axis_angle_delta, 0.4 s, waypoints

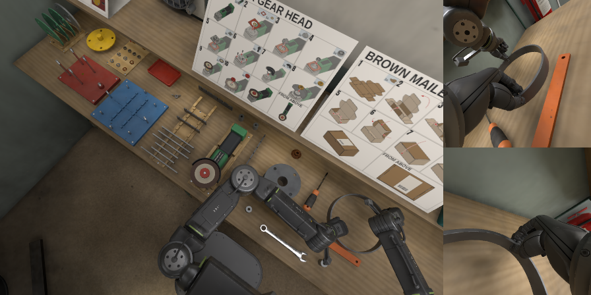R 623 -339 68, 11 -8 -99, 77 -63 14, 0, tips 13 33 104, 21 43 105, 7 44 105, -8 35 48, -18 34 44. L 455 -204 70, 12 -9 -99, -77 62 -15, 0, tips 14 -34 104, 21 -45 106, 7 -44 105, -8 -34 48, -18 -34 43. Base. Camera 197 149 1013, 29 18 -94, 57 -82 2

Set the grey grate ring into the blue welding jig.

right position: -3.4 4.2 7.4; rotation: -0.03 0.05 1.00 4.0; gripper: 0.0; thumb: 0.4 2.9 -1.6; index: -0.5 -1.4 -0.7; middle: -0.4 -1.4 -0.8; ring: 0.0 0.0 0.1; little: 0.0 0.0 0.0
left position: -4.3 3.2 7.3; rotation: 0.08 0.10 0.99 3.4; gripper: 0.0; thumb: 0.3 -2.9 -1.7; index: -0.6 1.8 -0.8; middle: -0.3 1.4 -0.8; ring: 0.0 -0.1 0.0; little: 0.0 -0.1 0.0
